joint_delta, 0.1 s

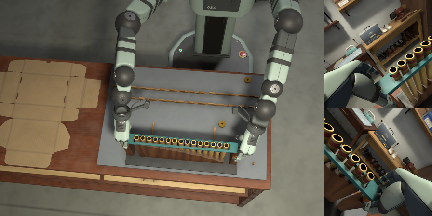R joints 112 29 71 43 61 -7 -70, 699 -312 238, 3 0 -100, 100 -3 3, 34, tips 12 8 105, 12 70 105, 6 37 61, -8 34 54. L joints 127 1 13 61 -2 -26 9, 706 86 242, 4 -31 -95, -100 3 -5, 50, tips 13 6 105, 13 -77 106, 6 -37 61, -8 -33 55. Torso joints 679. Base. Camera 1066 -74 1664, -33 -8 -94, -10 99 -5

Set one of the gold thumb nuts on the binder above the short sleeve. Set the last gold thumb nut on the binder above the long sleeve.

R517483489470514476489497t501503500i501497500m500500502r500500501 L515500502494502480503490t500492500i500509500m500500501r500500500
